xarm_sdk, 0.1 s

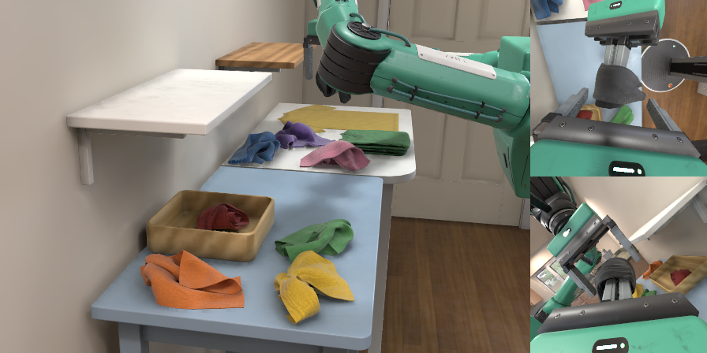R 524 -47 1102, 25 96 13, 84 -15 -52, 4. L 514 -19 1109, -3 -13 -99, -97 25 0, 110. Base. Camera 376 1408 1328, 19 -93 -31, -98 -21 1
right.set_servo_cartesian([524.0, -47.4, 1101.9, -76.4, -57.5, -26.3])
right.set_gripper_position(30)
left.set_servo_cartesian([514.3, -19.3, 1108.6, -179.8, -7.4, -104.2])
left.set_gripper_position(850)
base.move(0.0, 0.0, 0.0)

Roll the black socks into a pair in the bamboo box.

right.set_servo_cartesian([523.8, -47.3, 1102.0, -76.3, -57.4, -26.3])
right.set_gripper_position(1)
left.set_servo_cartesian([514.8, -17.6, 1091.8, -179.7, -5.6, -104.2])
